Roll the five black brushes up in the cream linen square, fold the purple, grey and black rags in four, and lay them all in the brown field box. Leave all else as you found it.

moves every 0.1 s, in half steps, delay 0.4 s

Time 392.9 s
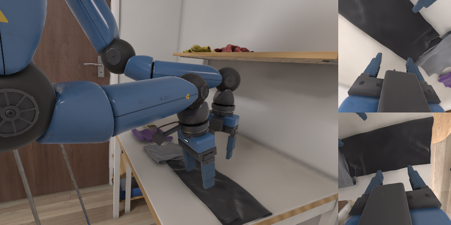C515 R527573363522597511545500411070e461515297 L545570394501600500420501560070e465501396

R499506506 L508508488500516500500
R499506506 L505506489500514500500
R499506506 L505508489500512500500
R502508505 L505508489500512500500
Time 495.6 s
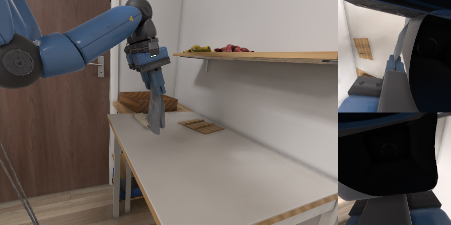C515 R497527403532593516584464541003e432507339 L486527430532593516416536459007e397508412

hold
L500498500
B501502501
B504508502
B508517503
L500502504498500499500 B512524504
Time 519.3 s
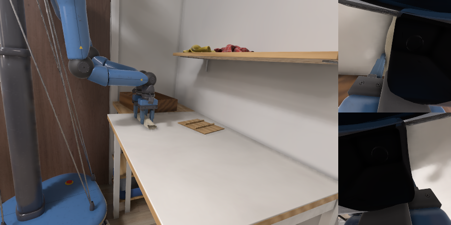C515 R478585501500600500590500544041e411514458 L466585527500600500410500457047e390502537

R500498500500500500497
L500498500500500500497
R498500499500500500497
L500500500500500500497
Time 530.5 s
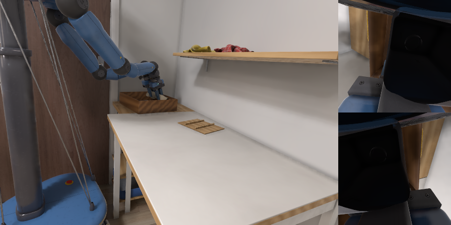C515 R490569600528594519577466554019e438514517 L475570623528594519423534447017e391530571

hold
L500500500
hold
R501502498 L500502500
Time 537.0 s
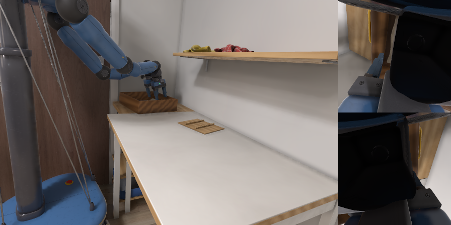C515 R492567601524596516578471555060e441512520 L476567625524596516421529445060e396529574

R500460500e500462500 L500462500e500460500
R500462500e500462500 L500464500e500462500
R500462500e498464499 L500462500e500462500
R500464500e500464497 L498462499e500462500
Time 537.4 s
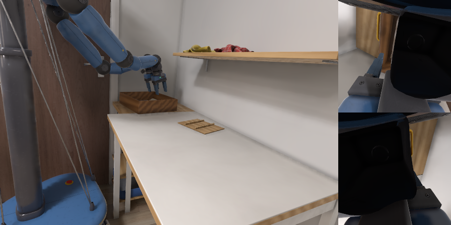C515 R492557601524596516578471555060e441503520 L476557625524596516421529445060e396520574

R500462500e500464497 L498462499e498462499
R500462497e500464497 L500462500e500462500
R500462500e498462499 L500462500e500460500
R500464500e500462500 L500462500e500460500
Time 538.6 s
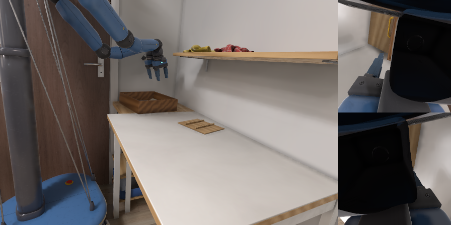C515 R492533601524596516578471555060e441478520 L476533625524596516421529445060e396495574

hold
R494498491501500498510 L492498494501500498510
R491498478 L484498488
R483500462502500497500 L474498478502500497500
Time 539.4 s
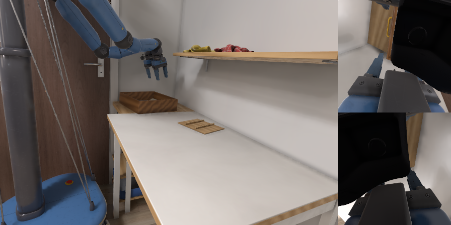C515 R491532598525595517578469555065e440479518 L474532623525595517422530446068e394494573

R465502417504502495500 L442500454503500492500
R468502416504502495500 L443502453502500494500
R469502417505500494510 L445502454504502495510
R471504421504500495500 L449502457504502495500
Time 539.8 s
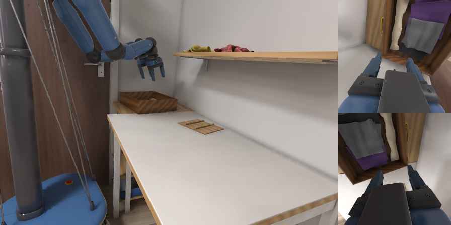C515 R486532586529594520577465554070e433494505 L465532616528594519422534447070e384503566

R473504425504502495500 L453502460504500495500
R476504422502500494500 L452504457504500495500
R476506418502500494500 L449506455504500495500
R476508412504500495500 L447508453504500495500
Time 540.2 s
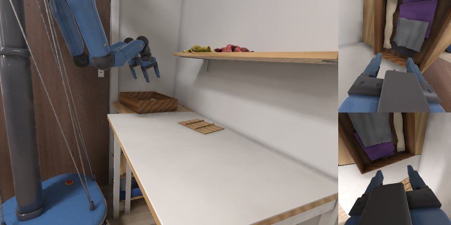C515 R478532568533592523576460552070e424506488 L453533606533592522424540449070e369510557

R474510408504500495500 L447508451504500495500
R475510407502500494500 L447510451505500494500
R477510410502500494500 L449510452505500494500
R479510414505502494500 L452510454504500495500
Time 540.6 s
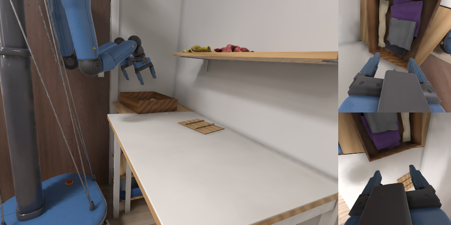C515 R472534548537589526574455550080e416513471 L440534595537589525426545450080e355514548

R481508421504500495500 L457508458501500496500
R483508432502500497500 L462508464501500496500
R486506445502500497500 L469506472502500497500
R491506461501500496500 L478506479
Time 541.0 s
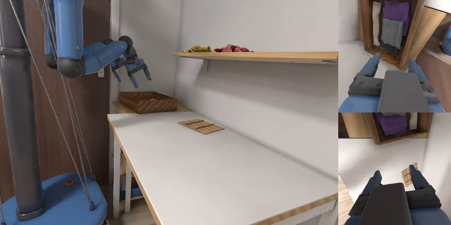C515 R467536527541587528572450549080e404515451 L429536584541587528428550452080e338514540

R495504476 L487504488501500498500
R498502489 L494502495
hold
hold
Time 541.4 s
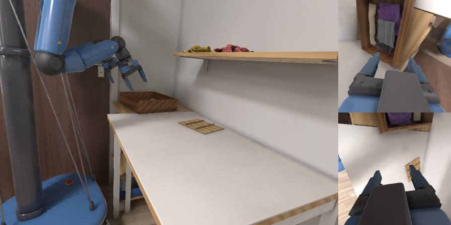C515 R463537513543585530570447548080e392512436 L421537577544585529430553452080e324512536

hold
hold
hold
hold
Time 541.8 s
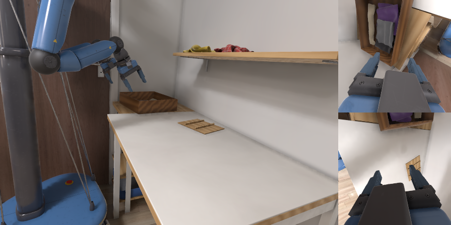C515 R463538511544585530570447548080e390511433 L419538576544585530430553453080e320511535

hold
hold
hold
hold
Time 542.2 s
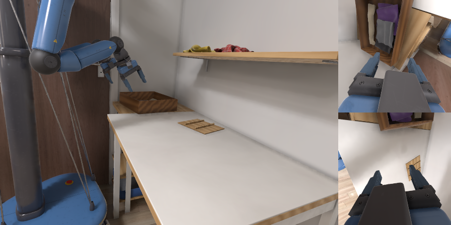C515 R463538511544585530570447548080e390511433 L419538576544585530430553453080e321511535

hold
hold
hold
hold
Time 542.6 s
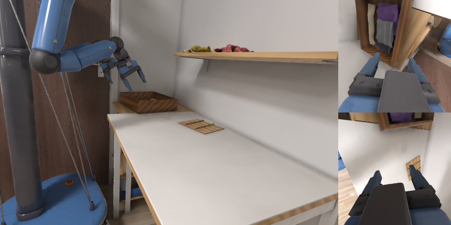C515 R463538511544585530570447548080e390511433 L419538576544585530430553453080e321511535

done
